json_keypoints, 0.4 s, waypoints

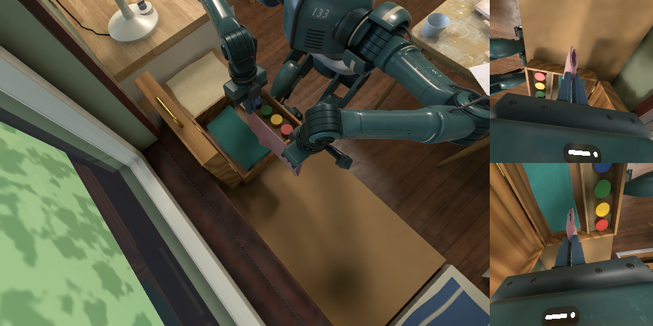R 423 102 215, 4 13 -99, -100 -1 -4, 5. L 428 306 215, 4 -13 -99, 100 -1 4, 5. Base. Camera 641 439 829, -15 -33 -93, -77 63 -10
{"right": {"points": [417.4, 86.4, 333.5, 434.9, 102.2, 215.2, 410.4, 101.9, 214.1]}, "left": {"points": [423.9, 322.3, 334.3, 440.8, 306.3, 215.9, 416.1, 306.5, 214.9]}, "base": [0.0, 0.0, 0.000]}

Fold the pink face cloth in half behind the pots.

{"right": {"points": [435.5, 28.0, 331.5, 462.2, 43.7, 214.9, 438.3, 43.4, 211.9]}, "left": {"points": [438.4, 263.8, 331.6, 464.9, 247.7, 215.1, 441.3, 247.8, 212.1]}}
